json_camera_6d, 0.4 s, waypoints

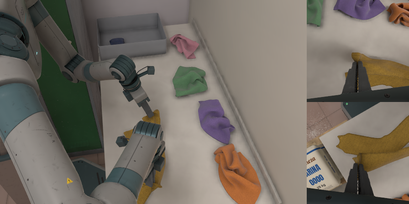R -11 264 979, 2 68 74, 46 -66 59, 3. L -15 45 1184, 35 63 70, 41 57 -71, 4. Base. Camera 1029, -1 -68 -73
{"right": {"position": [-0.011, 0.264, 0.979], "rotation": [-0.887, -0.330, 0.322, 0.461, -0.659, 0.594], "gripper": 0.003}, "left": {"position": [-0.015, 0.045, 1.184], "rotation": [0.845, -0.532, 0.055, 0.406, 0.571, -0.714], "gripper": 0.004}, "base": [0.000, 0.000, 0.000]}

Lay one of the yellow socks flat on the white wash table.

{"right": {"position": [-0.062, 0.316, 1.015], "rotation": [-0.887, -0.330, 0.322, 0.461, -0.657, 0.596], "gripper": 0.003}, "left": {"position": [-0.064, 0.096, 1.221], "rotation": [0.884, -0.426, 0.191, 0.441, 0.627, -0.642], "gripper": 0.002}, "base": [0.000, 0.000, 0.000]}
